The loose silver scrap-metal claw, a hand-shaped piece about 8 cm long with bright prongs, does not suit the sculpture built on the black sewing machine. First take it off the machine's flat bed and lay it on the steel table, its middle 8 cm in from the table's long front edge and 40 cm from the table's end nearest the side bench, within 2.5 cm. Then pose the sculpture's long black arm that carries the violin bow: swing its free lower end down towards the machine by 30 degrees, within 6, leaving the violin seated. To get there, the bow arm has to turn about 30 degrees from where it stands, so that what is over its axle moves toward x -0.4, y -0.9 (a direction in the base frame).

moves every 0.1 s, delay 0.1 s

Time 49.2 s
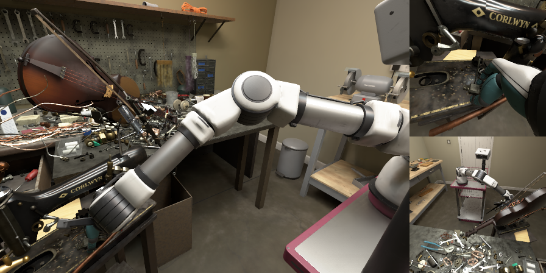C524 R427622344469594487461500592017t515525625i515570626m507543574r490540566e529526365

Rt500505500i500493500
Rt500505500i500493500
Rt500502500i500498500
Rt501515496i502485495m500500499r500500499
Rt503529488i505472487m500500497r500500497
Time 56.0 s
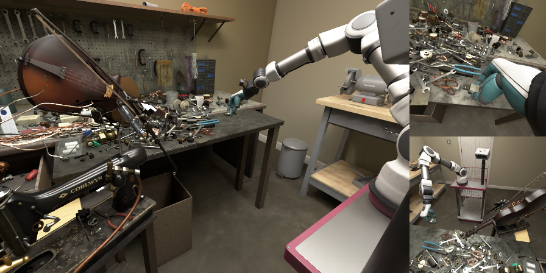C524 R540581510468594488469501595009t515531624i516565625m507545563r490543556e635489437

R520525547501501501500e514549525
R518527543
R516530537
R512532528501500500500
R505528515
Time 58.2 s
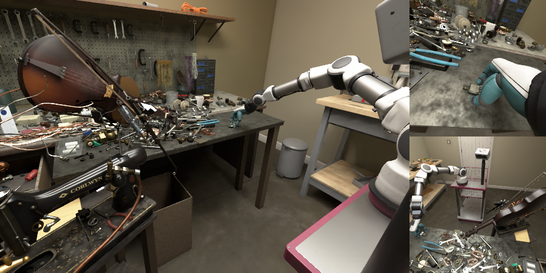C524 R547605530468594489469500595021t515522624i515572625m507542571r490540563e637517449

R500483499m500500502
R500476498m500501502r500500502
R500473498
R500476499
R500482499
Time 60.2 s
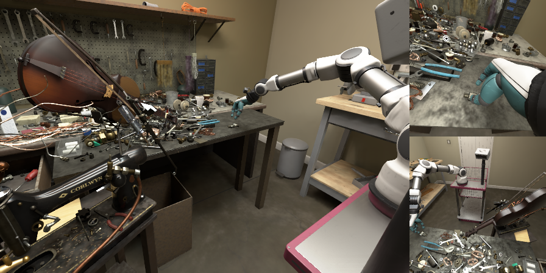C524 R547588527464593490470499595010t515528624i515564626m506544574r490540566e643505445

R497479456498500513500t500503500i501495500e515464481
R495482453498499513500t500503500i500498500e505461479
R493486454497498512500t500502499i501494498
R491489454496497510500t501512496i502486495m500500498r500500498
R490490450495496510500t500503499i500496499m500499500r500500499e484467480
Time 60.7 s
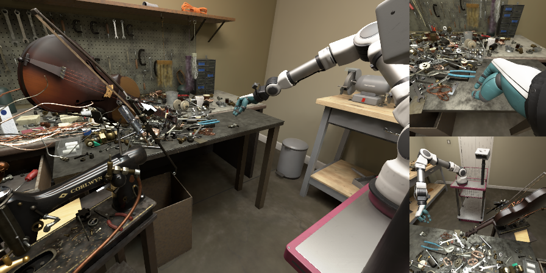C524 R544578503444581484469497595000t516538623i517553624m506544574r490540566e643484433

R488490446494494510500t501508498i501493498m500500498r500500498e494477484
R486493445493493510500t501508497i501493497m500500497r500500497e512493493
R485494447492492509500t499497501i499505501m500500501r500500501e522504500
R484494451492491507500m500500502e523510504
R486495460492492505500
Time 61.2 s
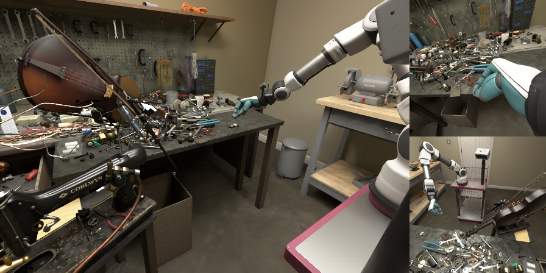C524 R538574476435569467458503591000t515538623i516554625m506543573r490540565e646478429

R489497469494494503500
R490498474495494502500
R488498471494493502500
R485499466491492502500
R481498459489490502500
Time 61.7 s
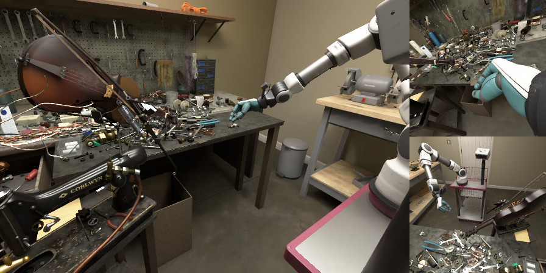C524 R533573459437561452447512584000t515536624i516556625m506544574r490540566e646478429

R478498454488488502500
R477500454487488501500
R475501454485488500500e467499501
R474501455485488500500e467503504
R473502455485487499500e466506505
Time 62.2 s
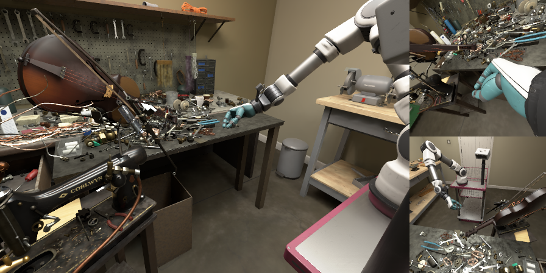C524 R522573435450545426431530566000t515536624i516556625m506544574r490540566e629475428

R473503459485488499500
R472504461484488498500
R470506460484488497500
R469507460484489497500e462520508
R468509462485490497500e463526509
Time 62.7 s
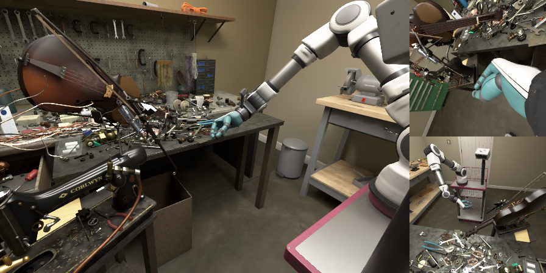C524 R510575415467526409422547542000t515536624i516556625m506544574r490540566e610482430

R466511463485490497500e460529509
R463514466487491497500e458532506
R464517472490494498500e461533505
R468518481494497499500e468529503
R473518488e475525502
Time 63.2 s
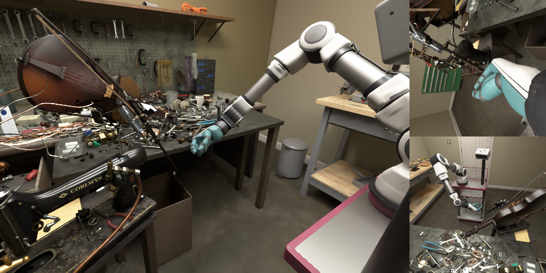C524 R492583397483505402421559517000t515536624i516556625m506544574r490540566e590497432

R479516493500501501500e484522504
R481515493500501504500
R485512495499502508500
R487511495499503510500
R489510496499503511500
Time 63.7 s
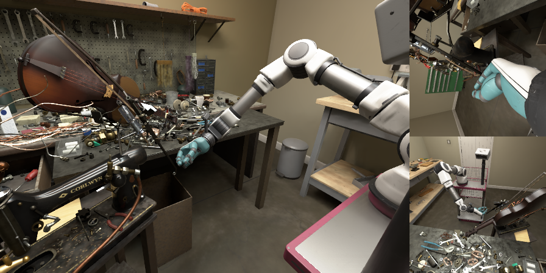C524 R483591394481502402416552518000t515536624i516556625m506544574r490540566e585510436

R488509495499503512500
R486509493498503512500i499505502
R484510491498502512500i498512504e500543510
R482510491497501512500i498515505m500501502
R481509491497501512500i497517505m500501503
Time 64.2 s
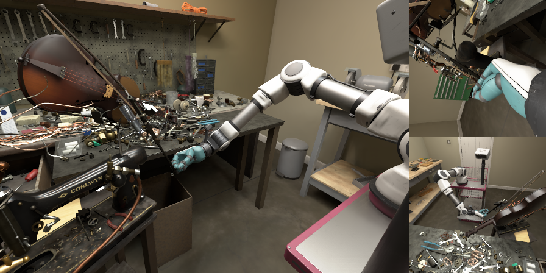C524 R477595393475495403408533521000t514534624i518546623m506543573r490540566e587529442

R481508491497501512500i497519505
R481507491497501513500t501502500i497521504m500501503
R481506492498501513500i497522504
R480505492498501512500i497523504
R481503492497501511500i496525504
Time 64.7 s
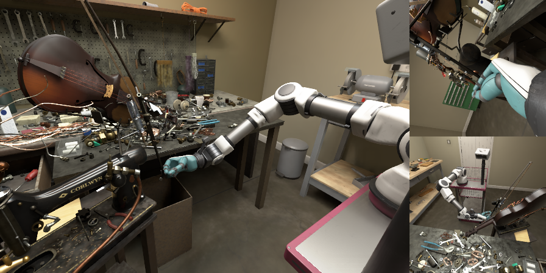C524 R470598391474486405404515524000t515535625i517549623m506544575r490540566e585547442

R481502493497501510500t500501500i496526504e488533492
R487501495499500507500i496526504
R492499496i496526504
Ri496526504m500499499
Ri496526503
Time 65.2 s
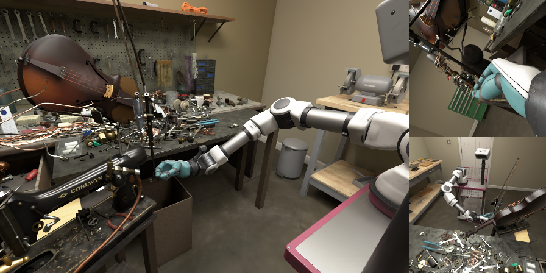C524 R466600389473481406404504527000t515537624i516554625m506544576r490540566e583556440

R497498498t500494500i496531501
R505498499t500482500i497542497m500500499
R515497501t500475500i498548495
R525495505500498499500i500541495
R532490507500498497500e526481512
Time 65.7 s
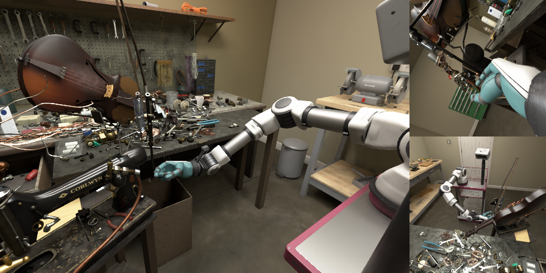C524 R471599389473481406404505526029t515518625i514580625m506544575r490540566e588554443

R536480507501498494500e531467513
R536471505501497492500i500490503e530454511
R534467504501497490500i500482505e527445507
R532466504502497490500i502480505e524443502
R526472502502498492500
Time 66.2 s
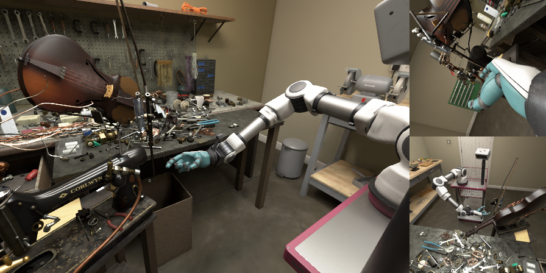C524 R488588393474485405404517523041t515511624i515590625m506544574r490540566e603532448

R517481501501498495500i500495500
R508490500501499497500i500499500
R503495500501499499500i500501500
hold
hold
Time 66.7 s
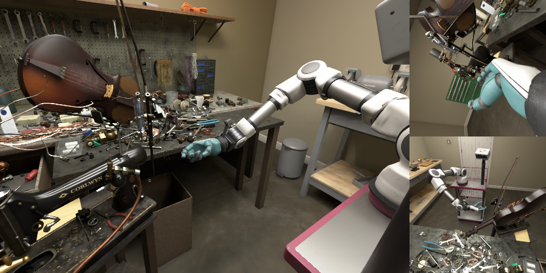C524 R494581394475489404405523522037t515511625i515583626m506544574r490540566e606522447

hold
hold
hold
hold
hold
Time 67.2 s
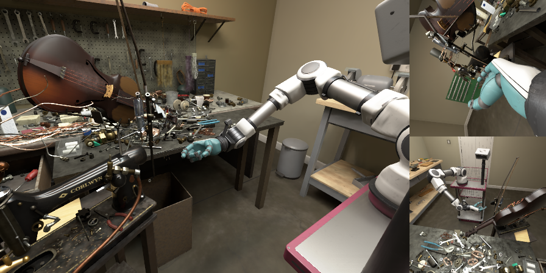C524 R494581394475489404405523522037t515511625i515583626m506544574r490540566e606522447

hold
hold
hold
hold
hold
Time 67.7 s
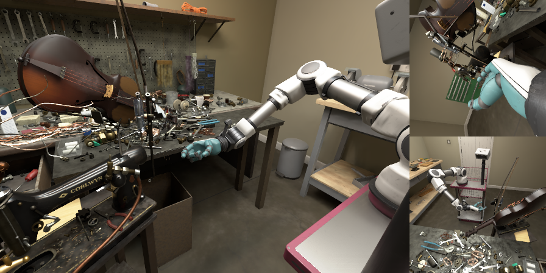C524 R494581394475489404405523522037t515511625i515583626m506544574r490540566e606522447

done
